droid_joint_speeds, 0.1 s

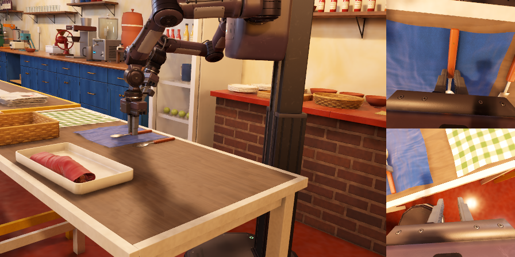R joints 10 56 -16 110 -70 -28 80, 469 -264 101, 34 24 -91, 45 -89 -7, 30. L joints 86 3 -124 73 -56 5 23, 483 5 17, 0 0 -100, -63 77 0, 15. Torso joints 791. Base. Camera 405 1418 362, -10 -97 -22, -99 9 5

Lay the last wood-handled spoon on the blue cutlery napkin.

[0.00, 0.00, 0.00, 0.00, 0.00, 0.00, 0.00, 0.73, 0.00, 0.00, 0.00, 0.00, 0.00, 0.00, 0.00, 0.71, 0.000, 0.000, 0.000, 0.00]
